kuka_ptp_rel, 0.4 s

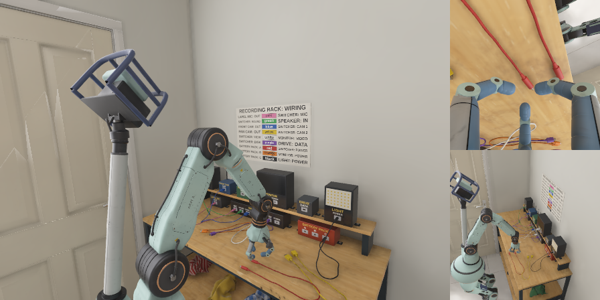R joints 8 14 120 16 37 -143, 388 -17 37, 2 14 -99, -54 83 11, 34, tips 0 -25 132, 22 13 132, -22 13 132. Torso joints 233. Base. Camera -325 -543 628, 72 68 -15, 68 -73 -5

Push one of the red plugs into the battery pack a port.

PTP_REL {A1 1.19, A2 3.69, A3 -0.27, A4 1.58, A5 -2.77, A6 -4.10}
GRIP(30.7)
SET_thumb({thumb_x 0.0, thumb_y -0.2, thumb_z 0.9})
SET_index({index_x 0.6, index_y 0.9, index_z 1.1})
SET_middle({middle_x -0.8, middle_y 0.2, middle_z 1.1})
